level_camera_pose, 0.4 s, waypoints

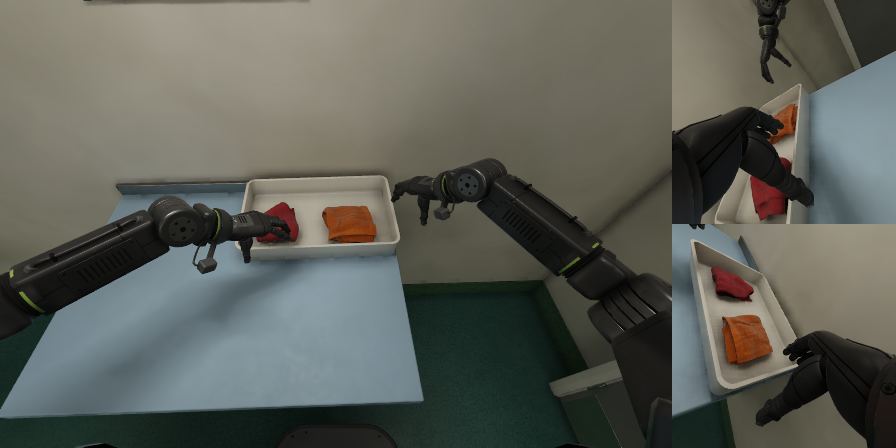R 176 536 468, -6 100 6, -65 -9 75, 79, tips 12 -7 104, 18 85 105, 3 85 105, -11 86 102, -23 85 87. L -147 530 355, 15 99 9, -85 17 -50, 81, tips 13 11 103, 18 -89 104, 3 -90 105, -11 -90 102, -24 -88 86. Base. Head 0 52. Camera 674, 0 78 62, 100 0 0
R544634367494600506435491575079t500500500i500500500m500500500r500500500l500500500 L463633339515599509415517450081t500500500i500500500m500500500r500500500l500500500 B500500500 E500500

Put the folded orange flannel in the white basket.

done
